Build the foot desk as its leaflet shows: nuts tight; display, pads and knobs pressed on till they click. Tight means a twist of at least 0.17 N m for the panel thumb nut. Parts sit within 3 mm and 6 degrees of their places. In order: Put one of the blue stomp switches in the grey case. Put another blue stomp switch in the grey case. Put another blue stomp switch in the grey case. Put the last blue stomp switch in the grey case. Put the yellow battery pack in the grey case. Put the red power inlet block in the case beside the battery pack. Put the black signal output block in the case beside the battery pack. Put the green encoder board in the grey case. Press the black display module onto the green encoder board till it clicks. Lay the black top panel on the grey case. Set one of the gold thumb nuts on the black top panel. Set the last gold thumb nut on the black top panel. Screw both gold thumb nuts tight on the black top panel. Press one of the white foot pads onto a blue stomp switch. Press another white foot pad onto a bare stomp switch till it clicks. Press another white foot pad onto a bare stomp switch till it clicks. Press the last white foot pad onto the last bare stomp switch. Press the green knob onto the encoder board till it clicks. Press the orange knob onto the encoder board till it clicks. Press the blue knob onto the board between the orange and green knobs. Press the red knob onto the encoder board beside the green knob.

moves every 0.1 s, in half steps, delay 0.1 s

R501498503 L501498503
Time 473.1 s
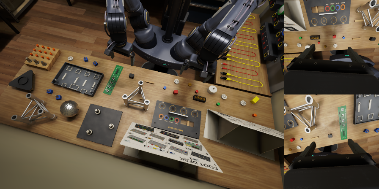C566 R477653368500600500409500541110e470578444 L567647339500600500409500541110e616576399

R501494503 L501494503
R502484501e500484500 L501484503e500484500
R502468501e499468497 L499468502e498468499
R499454502e500456500 L499454502e498456499
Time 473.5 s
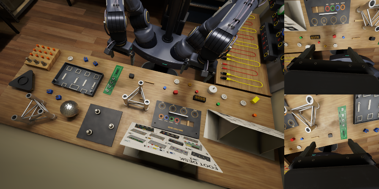C566 R477649368500600500409500541110e470575444 L567643339500600500409500541110e616573399

R499446502e502456501 L501446503e500456500
R501448503e500456500 L501448503e500458500
R501450503e500456500 L502450501e500456500
R501458503e498458499 L502458501e499458497
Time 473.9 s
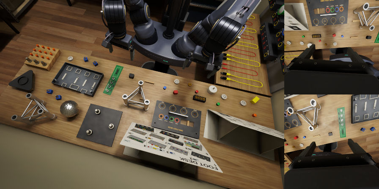C566 R477640368500600500409500541110e470568444 L567634339500600500409500541110e616566399

R501454503e500456500 L499454502e501456498
R501456503e500456500 L501454503e500456500
R501458503e501456498 L501456503e498456499
R499458502e499456497 L501458503e498456499
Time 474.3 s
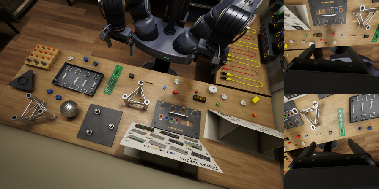C566 R477630368500600500409500541110e470557445 L567624339500600500409500541110e616555399

R499460502e499456497 L501462503e499456497
R501470503e497460496 L501472503e499460497
Re499476497 L501484503e499476497
hold
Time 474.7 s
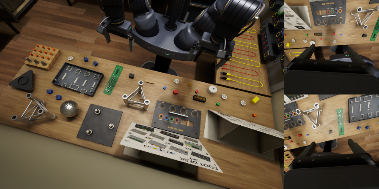C566 R477624368500600500409500541110e470550444 L567618339500600500409500541110e616549399

hold
R500496500
hold
R499500502500500500460 L499500502500500500460
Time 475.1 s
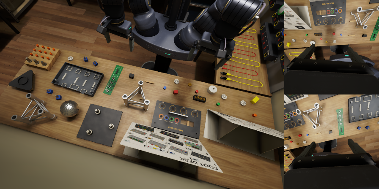C566 R477624368500600500409500541110e470549444 L567618339500600500409500541110e616548399

R490516494500498500460 L487516511500504500460
R475536484500496500460 L472536521500508500460
R458560472500494500500 L454558534500512500500
R445578462500492500500 L440574542500516500460
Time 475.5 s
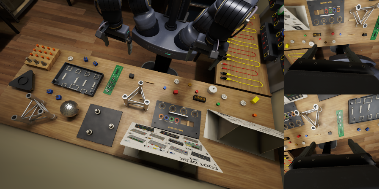C566 R472631364500600500408500539097e468551439 L562625343500600500411500545082e615548397

R439592457497490501460 L430586550500520500465
R436596455497490501464 L428590554499520502500
R436594455497490501500 L428590554499520502500
R434596454500490500500 L428592554499522502500
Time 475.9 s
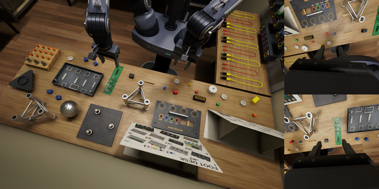C566 R459651355500600500405500532054e462558426 L548644353500600500418500557047e607548389

R432600453499490502500 L427594553500522500500
R434598454499490502500 L427592553500520500500
R437594453497490501500 L427590553499520502500
R437596453497490501500 L427592553499520502500
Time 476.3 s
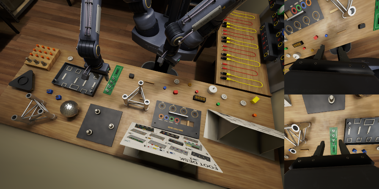C566 R445672345500600500403500525047e455572411 L532663364501600500428501569047e588552377

R439590457497490501500 L429590552499520502500
R445582460499490502500 L429590552501520503500
R456564468499492502500 L433584550501518503500
R468550475 L439578544500518500500
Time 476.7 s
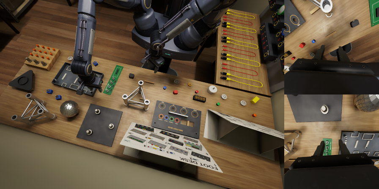C566 R434689337500600500402500518047e449589401 L517682374500600500438500579047e564561371

R479528484497498501500 L451562534499514502500
R489516491 L464548528499510502500
L478530520499506502500
L487516511500504500500
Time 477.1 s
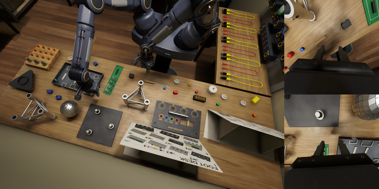C566 R430694334500600499402500517047e448594399 L509693380500600500445500583047e550568372

L495506504
hold
R502498501
hold
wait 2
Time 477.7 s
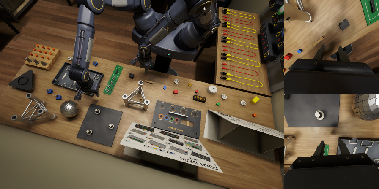C566 R430694334500600499402500517047e448594399 L508694381500600500445500584047e549569372

R503496502 L504498500
hold
L503498502
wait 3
B500498500
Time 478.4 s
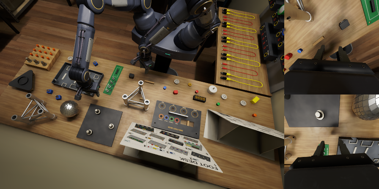C566 R431694334500600499402500517047e448593399 L508694381500600500445500584047e549569372

B500492502
R502498501 L502498501 B501483504
B502473506
B502464507
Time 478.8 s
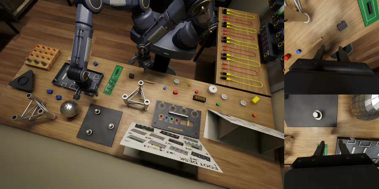C566 R426693335500600499401500516047e443593400 L504694382500600500444500583047e544569375

B502454509
B503447511
B503441513
B504435514
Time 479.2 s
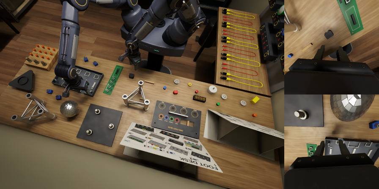C566 R412693339500600499401500514047e430593404 L488694388500600500442500582047e532569380

B504431515
B504429515
B504427515
B504428515
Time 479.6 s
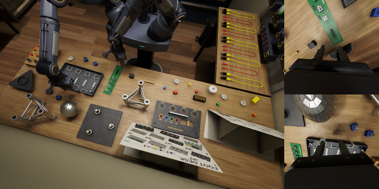C566 R390694343500600499400500510047e406593408 L464694395500600500439500579047e508569389

B504430515
B504431515
B503438513
B503443512
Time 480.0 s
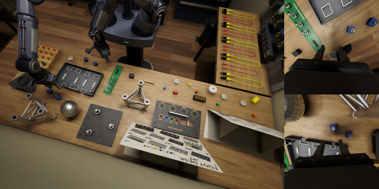C566 R365694346500600499400500505047e375593413 L437694402500600500435501576047e478569399

B503450510
B502458509
B502466507
B501476505
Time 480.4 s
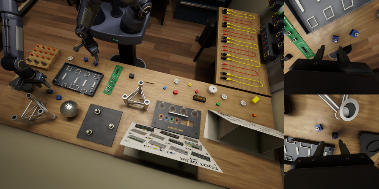C566 R352694347500600499400500502047e362593414 L422694405500600500433500574047e465568403

B501486503
hold
hold
hold
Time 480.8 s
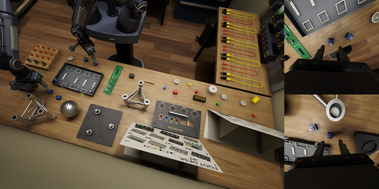C566 R348693348500600499400500502047e356593415 L418694406500600500433500574047e460568404

hold
hold
hold
hold
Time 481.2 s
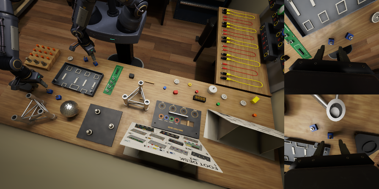C566 R348694348500600499400500502047e356593415 L418694406500600500433500574047e459569404

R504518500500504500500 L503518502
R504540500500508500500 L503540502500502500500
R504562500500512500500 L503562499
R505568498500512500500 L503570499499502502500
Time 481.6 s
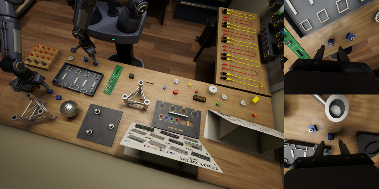C566 R349699348500600500400500505047e356596414 L418699406501600500433500575047e457571404

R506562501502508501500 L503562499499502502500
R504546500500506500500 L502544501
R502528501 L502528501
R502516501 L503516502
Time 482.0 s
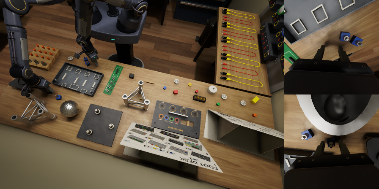C566 R349712347500600500401500512047e356605410 L418712406500600500434500575047e447580403

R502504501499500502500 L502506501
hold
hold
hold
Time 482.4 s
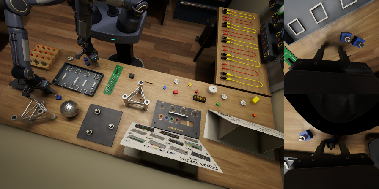C566 R349713347500600500401500512047e357606409 L418712406500600500434500575047e446581403

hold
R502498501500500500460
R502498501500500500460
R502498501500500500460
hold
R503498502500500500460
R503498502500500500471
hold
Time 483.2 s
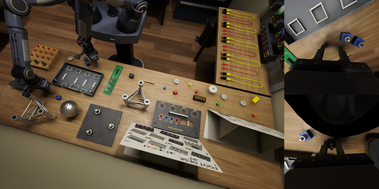C566 R349713347500600500401500512025e357606409 L418712406500600500434500575047e446581403

hold
R501486503 L498492503500494500500
R496464507 L491478509500480500500
R484446521500502500500 L480462512500462500500
R466442545500506500500 L472454517500446500500
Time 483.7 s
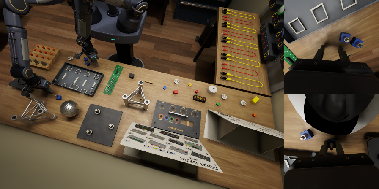C566 R349708348500600500401500512025e356600412 L417710406500600500427500568047e447578405

R448448567500510500500 L467454518500438500500
R436454581500510500500 L464460519500432500500
R431460585500510500500 L463464521500428500500
R433464586502510501500 L463470521500428500500e489488533
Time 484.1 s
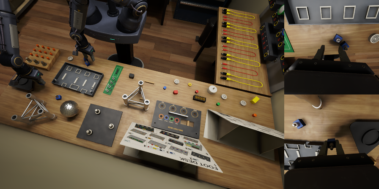C566 R337698362500600499402500518025e348588424 L409701410500600500404500529047e445572414

R433466586502512501500 L465474517500432500500e488490530
R433466586500512500500 L468478516502438501500e484492532
R434468585500510500500 L473482515500448500500e485494531
R440472579500508500500 L479486513500458500500e488496525
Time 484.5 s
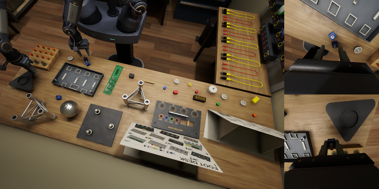C566 R323691380500600499403500526025e343579437 L402696414500600501402500482047e442570420

R449478566502508501500 L486490508499470502500e493498517
R459482553502508501500 L493494505499482502500e494498510
R473488535 L498496503500492500500e498500503
R483492522500502500500 Le499502502
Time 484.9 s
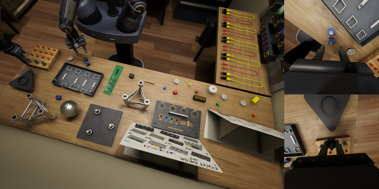C566 R313688393500600500405500531025e340576445 L399694415500600500407500463047e441570423

R493496512
R500496504
hold
hold
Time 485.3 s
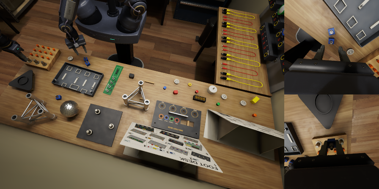C566 R311687395500600500405500532025e340576446 L399694415500600500407500463047e441570423

hold
L503518499
L504540500499498502500
L505560498499496502500
L504568500
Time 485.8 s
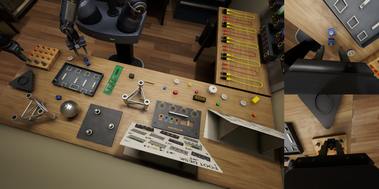C566 R311687395500600500405500531025e340576446 L399700415500600500408500462047e437574423

L504560500
L504546500
L503528499
L502516501500498500500
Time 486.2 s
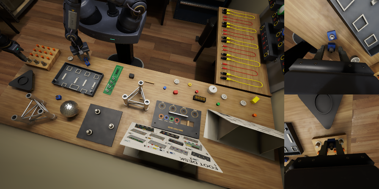C566 R311687395500600500405500531025e340576446 L400711415500600500408500461047e432582421

L502506501
hold
hold
hold
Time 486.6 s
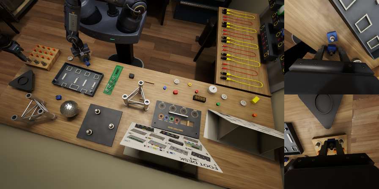C566 R311687395500600500405500531025e340576446 L400713415500600500408500460047e432582421

hold
L502498501499500502460
L502498501500500500460
L502500501500500500460
L502500501
hold
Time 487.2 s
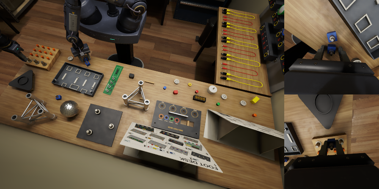C566 R311687395500600500405500531025e340576446 L400713415500600500408500460047e431583421

hold
hold
L502498501500500500460
L502498501500500500472
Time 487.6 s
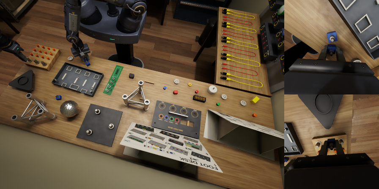C566 R311687395500600500405500531025e340576446 L400713415500600500408500460025e432582421

hold
R515498502 L502486501
R536500502 L503466502
R561502502 L509440496500504500500
R584506501 L516420488500508500500
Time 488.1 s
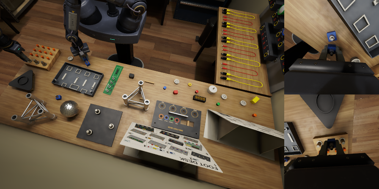C566 R315687395500600500405500531025e342574445 L400708415500600500408500461025e435578422

R600508501 L531422469500518500500
R607508501 L553448447500528500500
R612508501 L568476428500538500500
R609512502 L575496423500542500500
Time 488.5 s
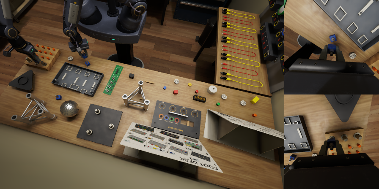C566 R333689394500600500405500532025e348570443 L406696408499600500404499472025e445570418

R612516501 L579506421500544500500e567506425
R609520502e537498463 L576510421500544500500e568512428
R606524502 L574510422498542499500e568514435
R595526503 L569508431498538499500e564514447
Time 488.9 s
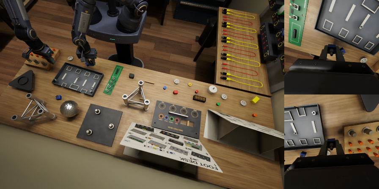C566 R358693394499600500405499532025e358568434 L423696389499600501400499507025e463570400

R575528501 L558506441498534499500e556512458
R552532502 L547506453500526500500e545512468
R529530502 L532504468500518500500
R512522502 L520502481500510500500
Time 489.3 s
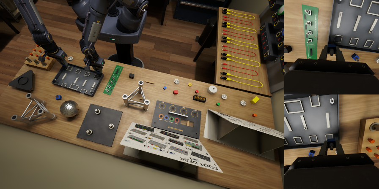C566 R372700394500600500405500531025e365571426 L434698378500600500404500528025e472573393

R504510500 L509498491498506499500
hold
hold
hold
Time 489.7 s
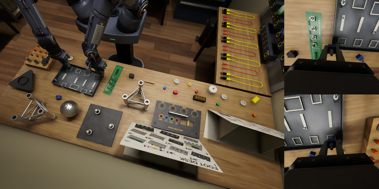C566 R373702394500600500405500531025e366572425 L435698376500600500405500532025e473573393

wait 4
R499500502 L499500502
hold
hold
hold
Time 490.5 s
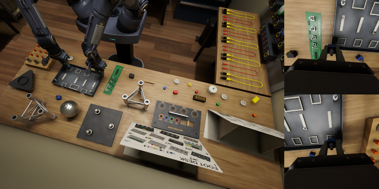C566 R373703394500600500405500531025e365572425 L435698376500600500405500532025e473573393

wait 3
R503512502498500499500
R504524500497500501500
R502528501
R503524499
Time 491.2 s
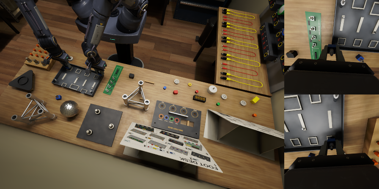C566 R373707394500600499405500532025e367575422 L435698376500600500405500532025e473573393

R502518501
R501514503
R501512503
R502510501
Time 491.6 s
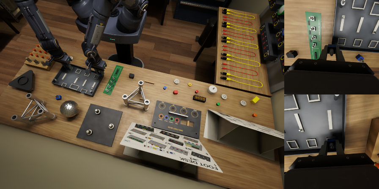C566 R373710394499600499405500531025e367577419 L435698376500600500405500532025e473573393

R502506501
hold
hold
R501500503500500500510
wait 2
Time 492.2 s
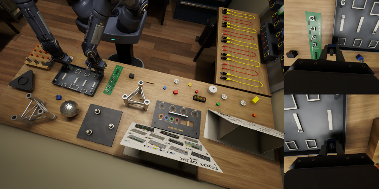C566 R373711394500600499405500531025e367578418 L435698376500600500405500532025e473573393

hold
hold
hold
R502484501
R502462501
